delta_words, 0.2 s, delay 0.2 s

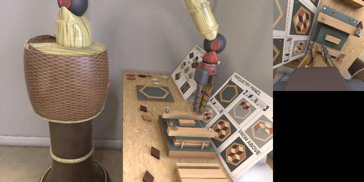R 317 414 759, 1 100 -1, -90 1 -44, 17. Base. Camera 556, 4 43 90, 100 -10 0

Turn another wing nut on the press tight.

R left 7 down 13 away 16 tipaway 0 close 17 B500500500
